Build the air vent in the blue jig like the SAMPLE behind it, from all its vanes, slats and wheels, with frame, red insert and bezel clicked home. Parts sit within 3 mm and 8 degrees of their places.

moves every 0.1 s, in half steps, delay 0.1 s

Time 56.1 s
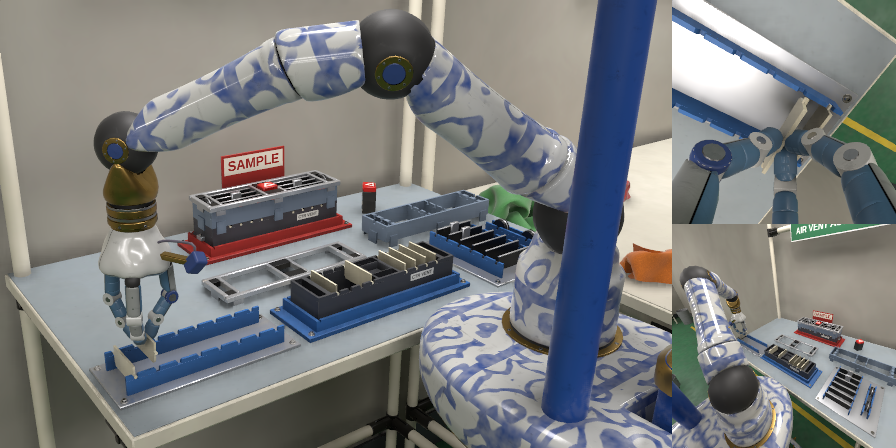C522 R438623466500600500420500440002t500490647i507505647m493506646e514533460

R556466542
R575470554
R583476562
R586480565e561448522
R588482565
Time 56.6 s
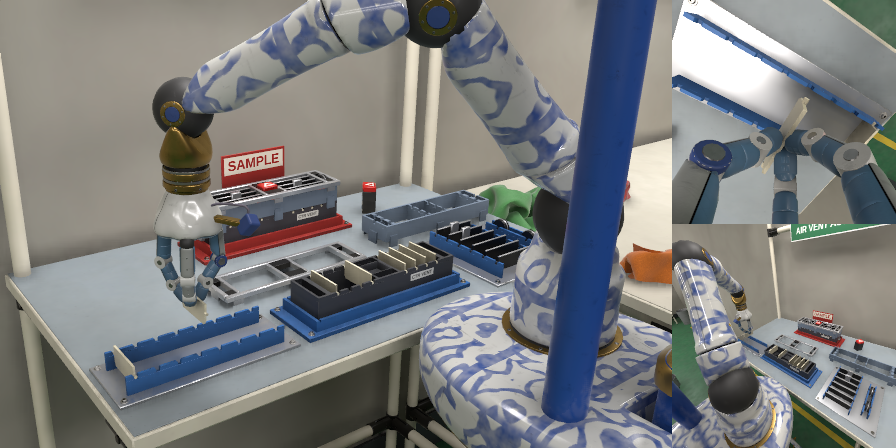C522 R455617480499600500420499440002t500490647i507505647m493506646e528518466

R588484563
R588486565
R587486567
R589486567
R588488565
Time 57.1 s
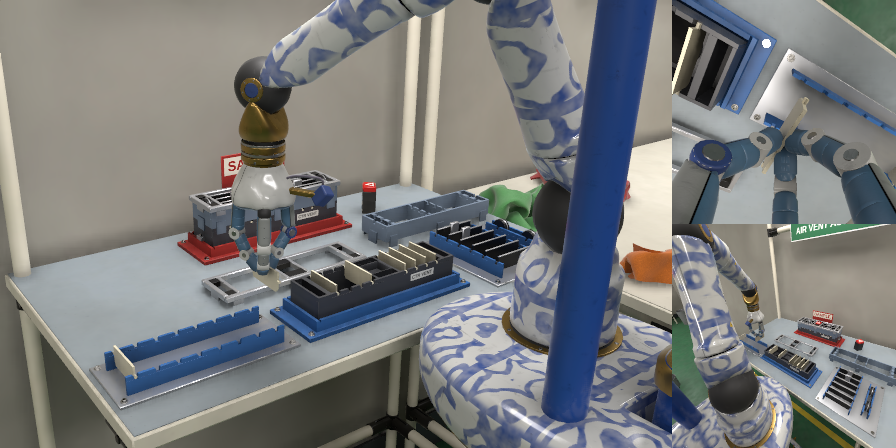C522 R478613496499600500420499440002t500490647i507505647m493506646e545508474

R588492565
R586496565
R581502562
R566512552
R548520537
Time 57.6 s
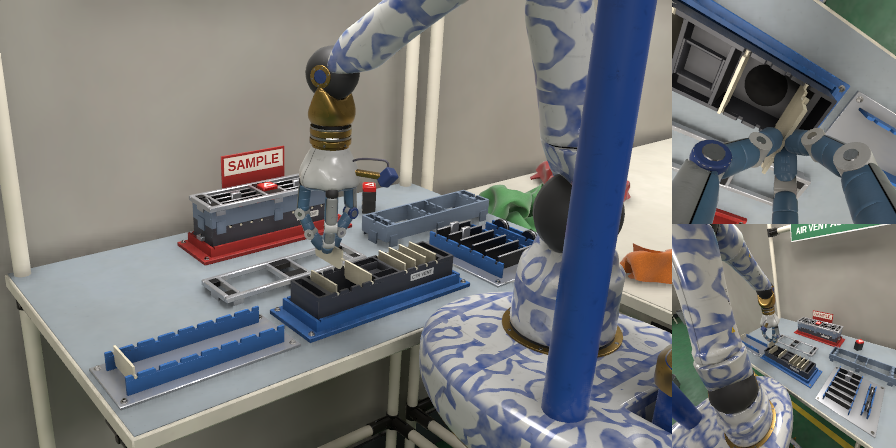C522 R500614513499600500420499440002t500490647i507505647m493506646e559504480

R526530520
R510534508
R500524502
hold
hold
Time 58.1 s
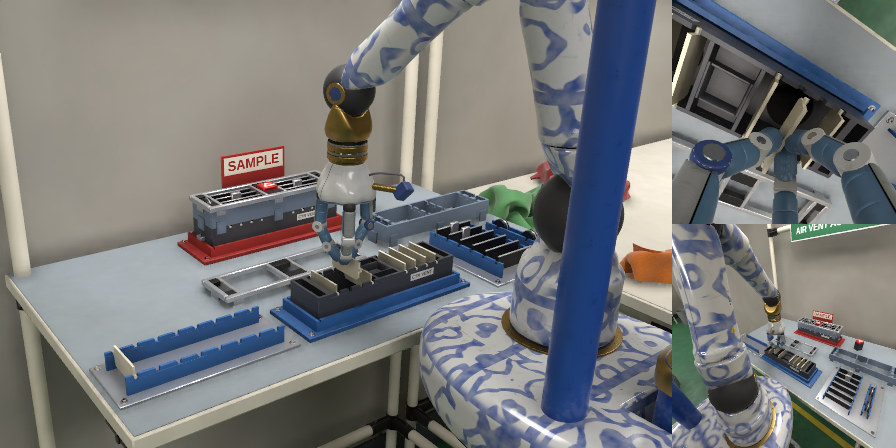C522 R502619515500600500420500440002t500490647i507505647m493506646e556505481

hold
R502512501498500499500e484502494
R502524501498502499500
R500524502
R500518502
